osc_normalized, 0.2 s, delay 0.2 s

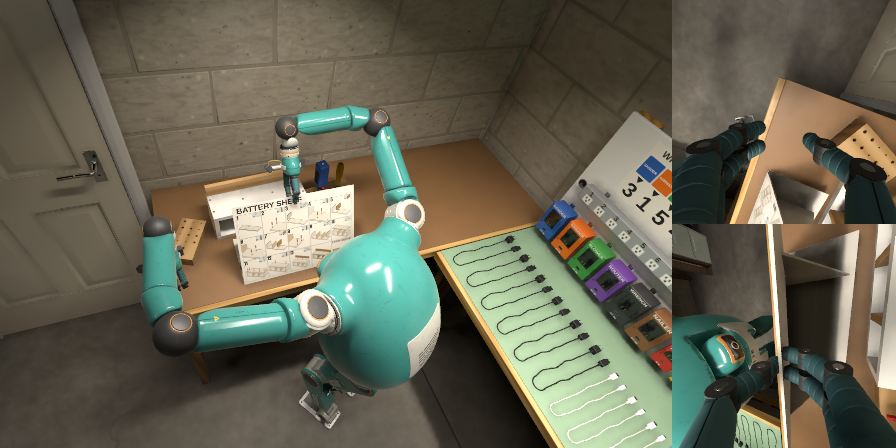R 386 -58 269, -38 22 -90, 78 -45 -44, 0, tips 0 -9 144, 12 4 146, -12 4 145. L 467 363 173, 0 0 -100, 97 -23 0, 40, tips 0 29 145, 12 -28 147, -12 -28 147. Base. Camera -197 619 1234, 33 -55 -77, -77 -63 12

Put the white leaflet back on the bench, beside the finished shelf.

[0.051, -0.030, -0.037, 0.022, 0.038, -0.001, 1.00, 0.000, -0.044, 0.038, 0.000, 0.037, 0.031, 0.000, 0.025, 0.025, 0.000, 0.000, 0.000, 0.000, 0.000, 0.000, 0.37, 0.000, 0.000, 0.000, 0.000, 0.000, 0.000, 0.000, 0.000, 0.000, 0.000, 0.000, 0.000]
